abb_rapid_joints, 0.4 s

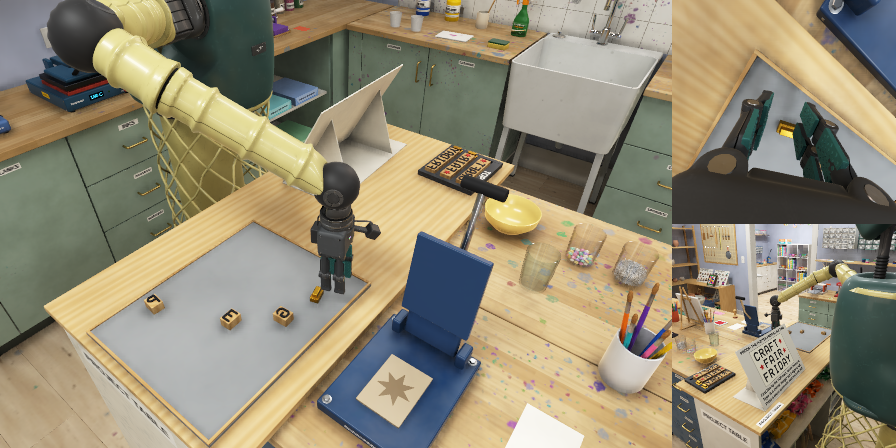R joints 112 51 40 89 107 59 10, 787 -453 67, 0 0 -100, 29 -96 0, 38. Torso joints 756. Base. Camera 1188 -1042 770, -44 65 -62, 83 56 0
MoveAbsJ [112.3,51.1,39.9,89.1,106.9,58.8,10.2], vmax, fine, tool0;
g_MoveTo 38.2;
Set_torso [756.4];
Set_base [0.0,0.0,0.0];

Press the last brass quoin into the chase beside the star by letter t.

MoveAbsJ [114.2,54.8,38.1,90.6,105.6,59.2,11.1], vmax, fine, tool0;
Set_base [0.0,0.0,1.6];
